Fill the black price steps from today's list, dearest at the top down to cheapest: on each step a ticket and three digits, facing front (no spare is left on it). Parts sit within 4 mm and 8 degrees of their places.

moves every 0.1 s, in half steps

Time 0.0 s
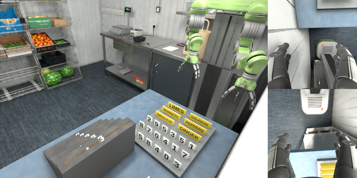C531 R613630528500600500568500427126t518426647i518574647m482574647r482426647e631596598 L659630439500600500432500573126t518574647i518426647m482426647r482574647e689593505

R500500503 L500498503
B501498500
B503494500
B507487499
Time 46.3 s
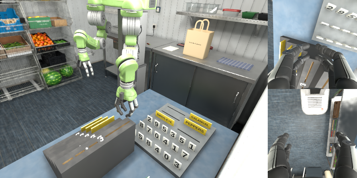C531 R415630520500600500570500429126t518426647i518574647m482574647r482426647e431596590 L501629404500600499589500455015t518516646i518484647m482484647r482516646e500585479

L601528537501462498500e532524528
L602528535500462500500
L602528535500460500500
L602524535500458500500
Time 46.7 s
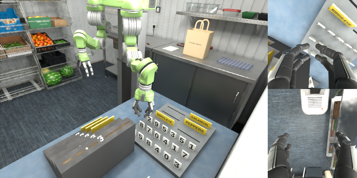C531 R415630520500600500570500429126t518426647i518574647m482574647r482426647e431596590 L522635411500600500598500482015t518516646i518484647m482484647r482516646e507589485

L603524534501458498500
L602524532501460498500
L603522531500460497500
L604520529498460499500
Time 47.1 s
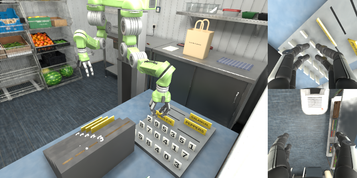C531 R415630520500600500570500429126t518426647i518574647m482574647r482426647e431596590 L544641418500600500599500512015t518516646i518484647m482484647r482516646e513591487

L604518529500460500500
L604516529501460498500
L606512528500460497500
L607512526498462499500
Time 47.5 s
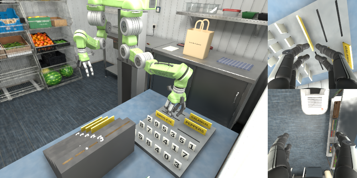C531 R415630520500600500570500429126t518426647i518574647m482574647r482426647e431596590 L567645424499600501591500541015t518516646i518484647m482484647r482516646e523591486

L607510523498464499500
L607508523500466497500
L601506521500468497500
L592504517500472497500
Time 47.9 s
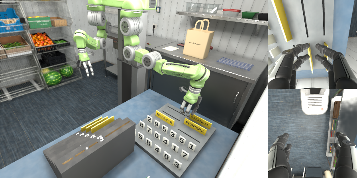C531 R415630520500600500570500429126t518426647i518574647m482574647r482426647e431596590 L589647429499600500578501563015t518516646i518484647m482484647r482516646e535589483

L573502512500478497500
L554502510498486499500
L533506506498492499500
L520506503
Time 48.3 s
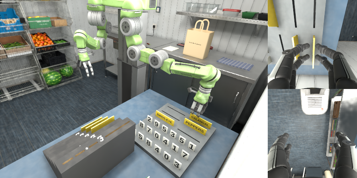C531 R415630520500600500570500429126t518426647i518574647m482574647r482426647e431596590 L602648431499600500570501572015t518516646i518484647m482484647r482516646e544586481

L509504502
hold
hold
hold
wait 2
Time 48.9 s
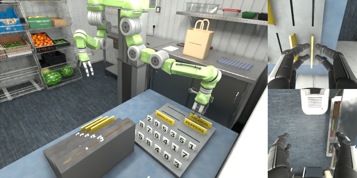C531 R415630520500600500570500429126t518426647i518574647m482574647r482426647e431596590 L603649431500600500570500572015t518516646i518484647m482484647r482516646e544586481

L499512502
L500526500t500499500i500501500m500501500r500498500
L500530500t500497499i500506498m500505498r500496499
L497522500t500499501i500501500m500501500r500499501
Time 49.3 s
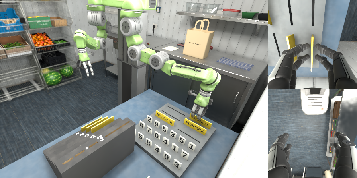C531 R415630520500600500570500429126t518426647i518574647m482574647r482426647e431596590 L604654431499600500570500572013t518515646i518486647m482485646r482515646e545588480

L498512503t500497499i500506498m500506498r500495499
L498504503t500500501i500498501m500499501r500501501
hold
L499498502t500499501i500501501m500500501r500499501
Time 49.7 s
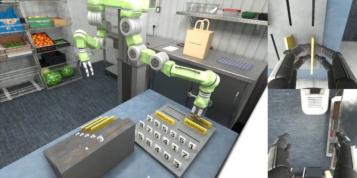C531 R415630520500600500570500429126t518426647i518574647m482574647r482426647e431596590 L603656431500600500570500572010t518514647i518487646m482487646r482513646e544589481

Lt500495500i500505500m500504500r500495500
Lt500494500
Lt500494500i500506500m500505500r500494500
Lt500499500i500501500m500499500r500497500
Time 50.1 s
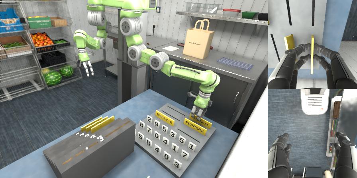C531 R415630520500600500570500429126t518426647i518574647m482574647r482426647e431596590 L603655431500600500570500572003t518509648i518490648m482490647r482510647e544589481

Lt500493496i500511495m500509496r500490496
L499500502t500487493i500520489m500519490r500481490
Lt500481490i500527484m500526485r500475485
Lt500482491i500526485m500525486
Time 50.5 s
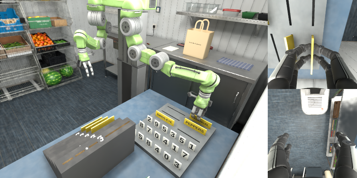C531 R415630520500600500570500429126t518426647i518574647m482574647r482426647e431596590 L603656431500600500570500572000t518508646i518492646m482491645r482508646e544589480

Lt500483491m500524487
Lr500477487
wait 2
L499492502
L499484502
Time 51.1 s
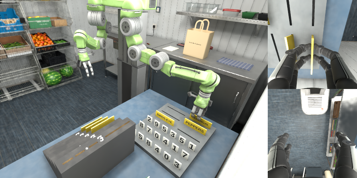C531 R415630520500600500570500429126t518426647i518574647m482574647r482426647e431596590 L603655431500600500570500572000t518508646i518492646m482491645r482508646e544589481

L499480502
L499480502
L499482502
L499482502
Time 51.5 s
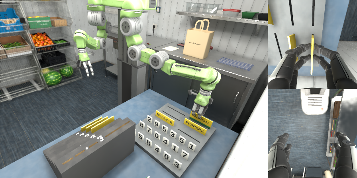C531 R415630520500600500570500429126t518426647i518574647m482574647r482426647e431596590 L603651431500600500570500572000t518508646i518492646m482491645r482508646e544587481

L499478502
L499476502
L499482502
hold
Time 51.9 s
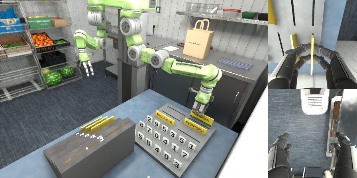C531 R415630520500600500570500429126t518426647i518574647m482574647r482426647e431596590 L603647431500600500570500572000t518508646i518492646m482491645r482508646e544585481

hold
hold
L485474490501506498500
L467452477502512497500
L446448459502520497500e472490480
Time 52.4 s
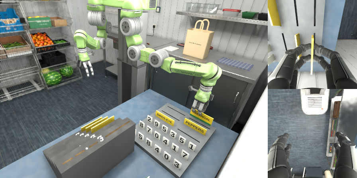C531 R415630520500600500570500429126t518426647i518574647m482574647r482426647e431596590 L601643428501600500573499569000t518508646i518492646m482491645r482508646e542584479

L426458449502526497500
L414462444504528495500
L410466446504530495500
L407466449504532495500
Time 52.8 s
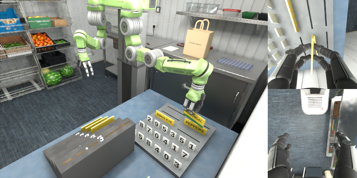C531 R415630520500600500570500429126t518426647i518574647m482574647r482426647e431596590 L584635417505600502585495553000t518508646i518492646m482491645r482508646e533583475

L405466455501534496500
L403466458501534496500
L403464461502534494500
L403462464502536494500
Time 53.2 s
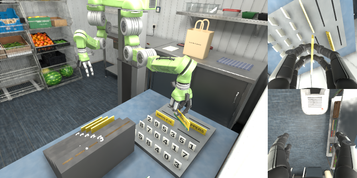C531 R415630520500600500570500429126t518426647i518574647m482574647r482426647e431596590 L564628407510599502595490530000t518508646i518492646m482491645r482507646e523581473

L402462468502536494500
L403462471499536494500
L402460473499536494500
L401460477499536494500
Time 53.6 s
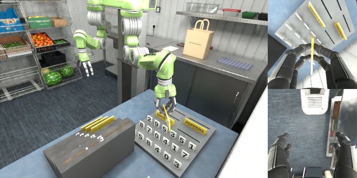C531 R415630520500600500570500429126t518426647i518574647m482574647r482426647e431596590 L543620400515599499599485503000t518508646i518492646m482491645r482507646e513579472

L401458480499536494500
L401458483498536493500
L400460484498536493500e458494495
L399460486498536496500e459492493
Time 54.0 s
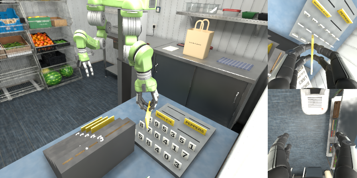C531 R415630520500600500570500429126t518426647i518574647m482574647r482426647e431596590 L522611395520598493595479477000t518508646i518492646m482491645r482507646e503577471

L399460489498536496500
L398464490497534495500
L398468490497534495500
L395478491495532496500
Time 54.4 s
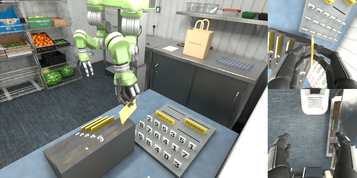C531 R415630520500600500570500429126t518426647i518574647m482574647r482426647e431596590 L500604391522597486585474454000t518508646i518492646m482491645r482507646e494574470

L399496492495530496500
L419530489495528496500
L446556488497526498500
L477562490498520499500
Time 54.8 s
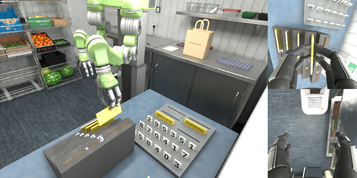C531 R415630520500600500570500429126t518426647i518574647m482574647r482426647e431596590 L482609388521596480573471438000t518508646i518492646m482491645r482507646e487579470

L496550492497514500500
L507538495
L507526498497502500500
L503510500
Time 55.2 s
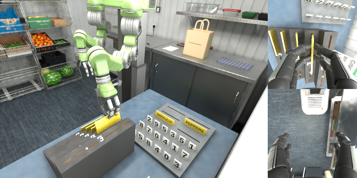C531 R415630520500600500570500429126t518426647i518574647m482574647r482426647e431596590 L483618386520595477569470434000t518508646i518492646m482491645r482507646e488586471

L500502503
hold
hold
hold
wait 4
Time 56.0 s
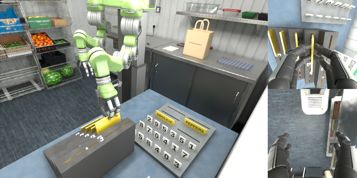C531 R415630520500600500570500429126t518426647i518574647m482574647r482426647e431596590 L483619386520595477569469434000t518508646i518492646m482491645r482507646e488586471

L502504504
L502510504501500498500
L503508505502500497500
L501502506502500497500
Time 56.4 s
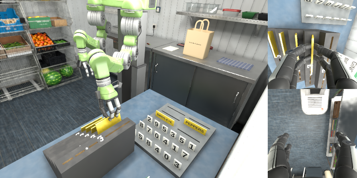C531 R415630520500600500570500429126t518426647i518574647m482574647r482426647e431596590 L483621386521595478569469434000t518508646i518492646m482491645r482507646e488587471

L499502507504500498500
L498500506506500502500
L503498502510500510500
L508498496513500516500
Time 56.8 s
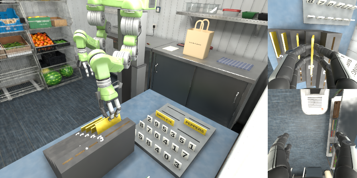C531 R415630520500600500570500429126t518426647i518574647m482574647r482426647e431596590 L483621387517597483569476432000t518508646i518492646m482491646r482507646e488585469

L511500493516500515500
L511502493518500517500
L512508492518500519500
L512512492518500519500
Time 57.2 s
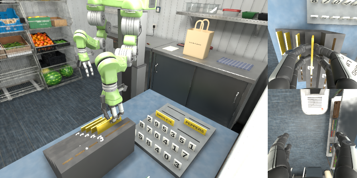C531 R415630520500600500570500429126t518426647i518574647m482574647r482426647e431596590 L485623385505600496571494430000t518508646i518492646m482491645r482507646e492579463

L507508495511500512500
hold
hold
hold
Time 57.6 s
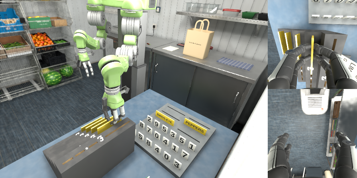C531 R415630520500600500570500429126t518426647i518574647m482574647r482426647e431596590 L485624384501600500571499430000t518508646i518492646m482491646r482507646e493577460

Lt500491496i500514494m500512495r500488495
Lt500501500i500501500m500501500r500499500
L500498503i500499500m500499500r500501500
Lt500501500i500498500m500499500r500501500
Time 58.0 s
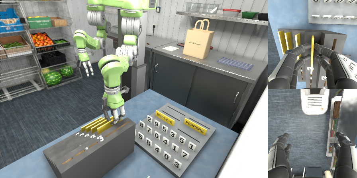C531 R415630520500600500570500429126t518426647i518574647m482574647r482426647e431596590 L485624384501600499571498430004t518510647i518490647m482490646r482509647e493577460

Lt500501499i500498499m500498499r500501499
Lt500502499r500502499
Lm500498499
Lt500501500i500499500m500499500
L500494503t500502500i500498500r500503500
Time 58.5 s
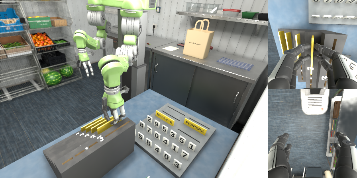C531 R415630520500600500570500429126t518426647i518574647m482574647r482426647e431596590 L485624384502600499571498430007t518512646i518488646m482488645r482510645e493577460

L499490504r500504500
L502478507500498500500t500503501i500497501m500498501r500505501
L510460510500494500500t500503501i500497501m500497501
L527456521500486500500
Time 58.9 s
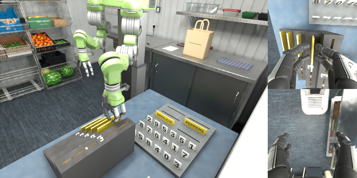C531 R415630520500600500570500429126t518426647i518574647m482574647r482426647e431596590 L486619385502600499573498431013t518514646i518486647m482486646r482515646e493574460

L550470537500474500500
L568490549502464501500i500499500
L575504554502458501500e531514545
L578516557502452501500e531520548
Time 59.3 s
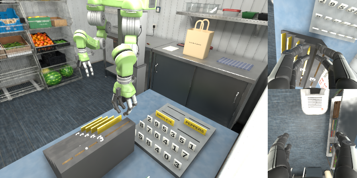C531 R415630520500600500570500429126t518426647i518574647m482574647r482426647e431596590 L499616394501600499587499451015t518516647i518484647m482485646r482516646e499574468

L580524561500446500500e530534549
L581530562501444498500e528542548
L581536562503442500500e525544546
L580538561502442501500e525546543
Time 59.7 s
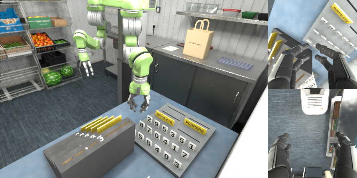C531 R415630520500600500570500429126t518426647i518574647m482574647r482426647e431596590 L516622406501600500599499489015t518516647i518484647m482485646r482516646e505582479

L577542561500442500500e521546545
L575544563501442498500e517538546
L575544563501442498500e515530545
L572546560500444500500
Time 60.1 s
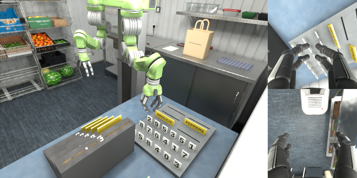C531 R415630520500600500570500429126t518426647i518574647m482574647r482426647e431596590 L532632419500600500595500531015t518516647i518484647m482485646r482516646e509590489

L569548558500448500500
L562548554500454500500
L555546549500460500500
L544540540501468498500
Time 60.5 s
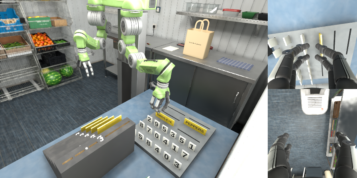C531 R415630520500600500570500429126t518426647i518574647m482574647r482426647e431596590 L545642430499600500578501562015t518516647i518484647m482485646r482516646e511596497

L532534531501476498500
L522526520500486500500
L514520514500494500500
L507512508
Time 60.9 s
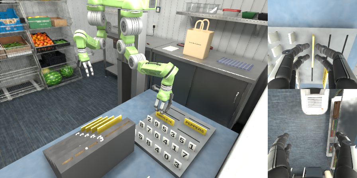C531 R415630520500600500570500429126t518426647i518574647m482574647r482426647e431596590 L551649434499600500570501571015t518516647i518484647m482485646r482516646e511599499

L502506504
hold
L499498502
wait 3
L499498502
hold
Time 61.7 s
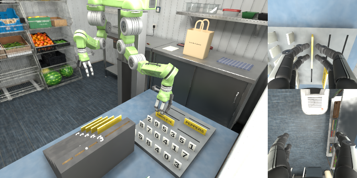C531 R415630520500600500570500429126t518426647i518574647m482574647r482426647e431596590 L551649435500600500570500571015t518516647i518484647m482485646r482516646e511599499

hold
L500514500
L500528500498498499500t500499500i500502500m500501500r500499500
L500530500t500496499i500506498m500505499r500496499
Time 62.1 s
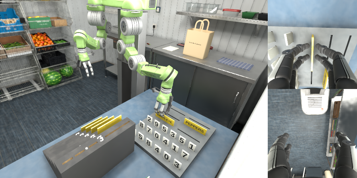C531 R415630520500600500570500429126t518426647i518574647m482574647r482426647e431596590 L551653434500600500570500572014t518515647i518485647m482485646r482515646e511600499

L499524502t500499500i500501500m500501500r500499500
L499514502
hold
Li500499500
Lt500497500i500503500m500502500r500498500
